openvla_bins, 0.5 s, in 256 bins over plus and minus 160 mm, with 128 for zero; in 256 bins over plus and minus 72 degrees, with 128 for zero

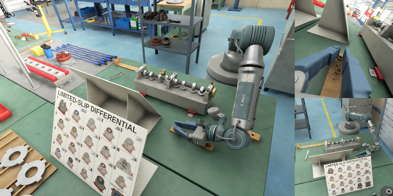R 135 121 770, -73 -10 67, 58 -60 55, 12. Base. Camera 633, -7 -76 -64

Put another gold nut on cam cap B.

124 58 91 128 128 128 28 128 128 128
